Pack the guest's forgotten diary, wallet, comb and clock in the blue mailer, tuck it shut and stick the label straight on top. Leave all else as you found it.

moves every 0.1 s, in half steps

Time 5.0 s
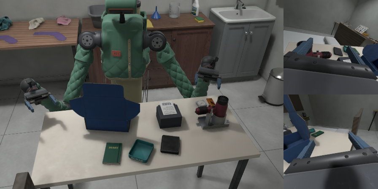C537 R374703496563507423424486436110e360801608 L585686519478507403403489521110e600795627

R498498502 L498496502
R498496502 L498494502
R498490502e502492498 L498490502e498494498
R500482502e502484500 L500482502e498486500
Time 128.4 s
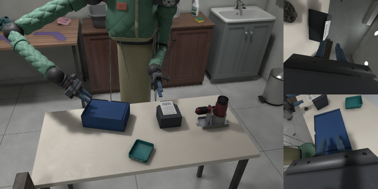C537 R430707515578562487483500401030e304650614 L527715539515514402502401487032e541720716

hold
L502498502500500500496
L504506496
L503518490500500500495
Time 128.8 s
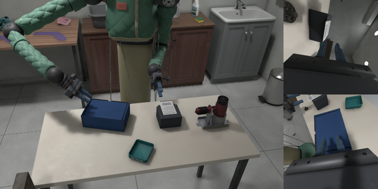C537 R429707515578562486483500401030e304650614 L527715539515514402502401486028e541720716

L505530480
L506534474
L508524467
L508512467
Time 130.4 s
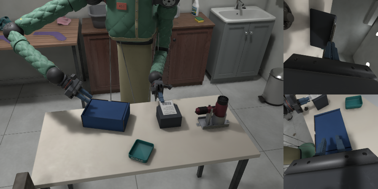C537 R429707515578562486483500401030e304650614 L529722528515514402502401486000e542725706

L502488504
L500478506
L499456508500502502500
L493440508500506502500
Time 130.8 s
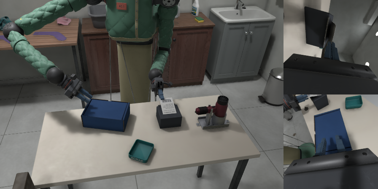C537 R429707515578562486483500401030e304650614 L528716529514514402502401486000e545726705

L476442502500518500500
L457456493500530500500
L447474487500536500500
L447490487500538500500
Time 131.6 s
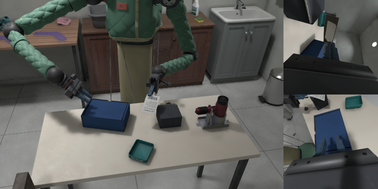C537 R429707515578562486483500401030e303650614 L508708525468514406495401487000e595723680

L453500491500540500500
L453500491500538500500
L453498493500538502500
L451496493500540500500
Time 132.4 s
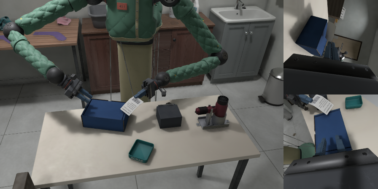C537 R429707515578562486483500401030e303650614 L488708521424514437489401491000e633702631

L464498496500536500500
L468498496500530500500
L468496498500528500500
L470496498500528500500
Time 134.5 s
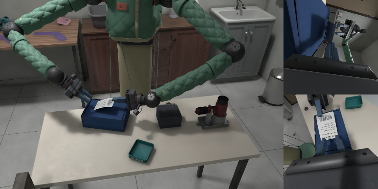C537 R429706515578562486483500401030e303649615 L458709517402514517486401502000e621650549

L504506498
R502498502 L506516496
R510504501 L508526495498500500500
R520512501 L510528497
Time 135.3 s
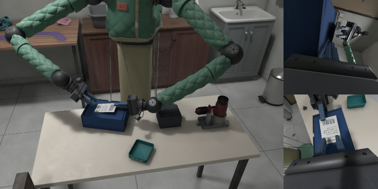C537 R437713515578562487483500401030e307654611 L461717516402514517486401503000e620654550

R526526504
R514520503
R506518502 L500496502
R504516502
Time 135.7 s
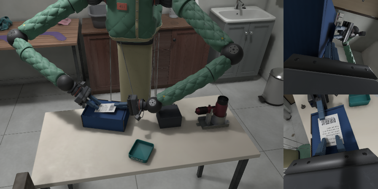C537 R440718515578562487483500401030e309658609 L461716516402514517486401503000e620654550

R502508502
hold
hold
hold
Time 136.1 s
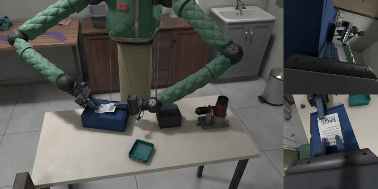C537 R440719515578561486483499401030e309658609 L461716516402514517486401503000e620654550

L502498500500500500515
hold
hold
hold
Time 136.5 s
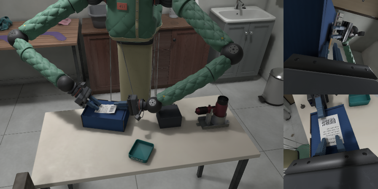C537 R440719515578561486483499401030e309658609 L461716516402514517486401503015e620654550

L506496502
L516496499
R502500502 L530492496
R506494502 L546486495
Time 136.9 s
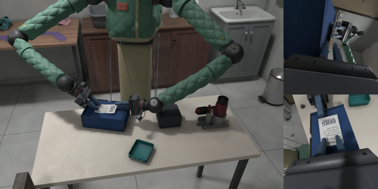C537 R440719515578561486483499401030e309658609 L463716515402514517486401503015e622653551

R518488501 L562474492500500500513e535470514
R536484498 L572462491e541460517
R546488495 L575452489500500502519e543456519
R544498495 L570454492
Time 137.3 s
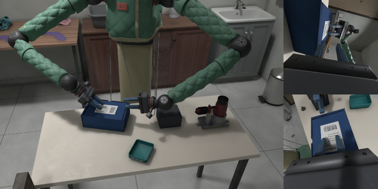C537 R446717514578562486483500401030e312659605 L477709513402514516486401503038e632645556

R532508498 L554462495
R520512499 L536472496
R508510499 L518484499
R502504502
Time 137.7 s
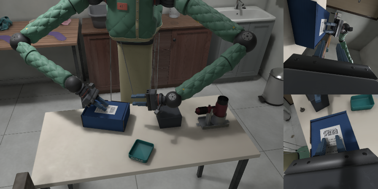C537 R451719513578562486483500401030e315662602 L485704512402514517487401503038e637640560

R500500502 L500496500500500500503
R504494502
R516488501
R532484498500498500500 L500498502
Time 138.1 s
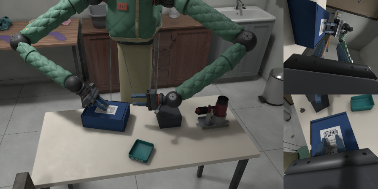C537 R452718513578562486483500401030e315662601 L485704511402514517487401502041e637640560

R540490495
R540500495
R532506498
R518510499
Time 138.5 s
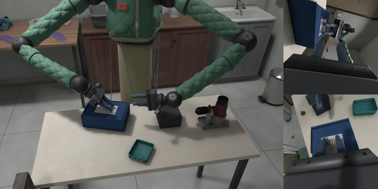C537 R460718512578562487484500401030e319664597 L486704511402514517487401502041e637640560

R506508502
hold
R498498502e503498490
R494490502
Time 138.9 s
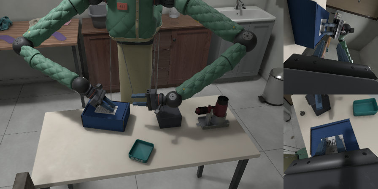C537 R461719512578561487484499401030e320665596 L485704512402514517487401502041e637640560

R486476503
R474460508
R459450511500500500503
R439448514
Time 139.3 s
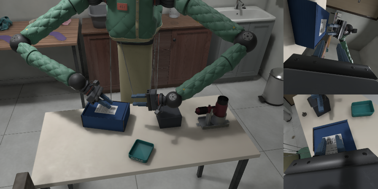C537 R456712512578562487484500401030e316660598 L486704511402514517487401502041e637640560

R421448517500500500505
R409454518
R403454516
R403454518
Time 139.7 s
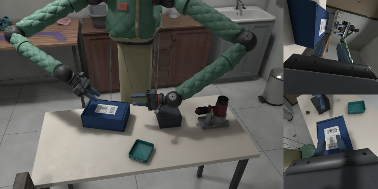C537 R438703515578562487483500401035e305651610 L485704512402514517487401502041e637640560

R411458516500500500504e465456548
R423464515e471460542
R443470512
R465480510
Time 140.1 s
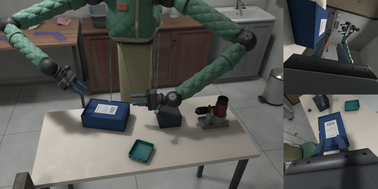C537 R421695518578562487483500401039e298642621 L485704512402514516487401502041e637640560

R482490505
R494494502
R500496502
hold
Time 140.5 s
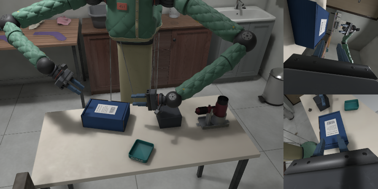C537 R419694519578562487483500401039e297640623 L485704511402514517487401502041e637640560

hold
hold
hold
hold
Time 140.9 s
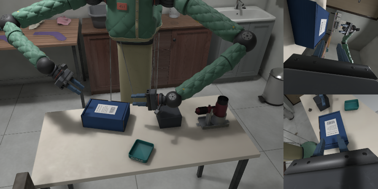C537 R419694519578562487483500401039e297640623 L485704511402514517487401502041e637640560

hold
hold
hold
hold
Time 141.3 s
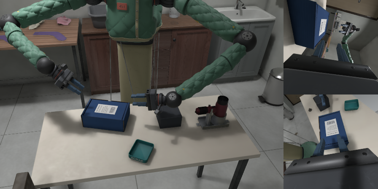C537 R419694519578562487483500401039e297640623 L485704511402514517487401502041e637640560

done
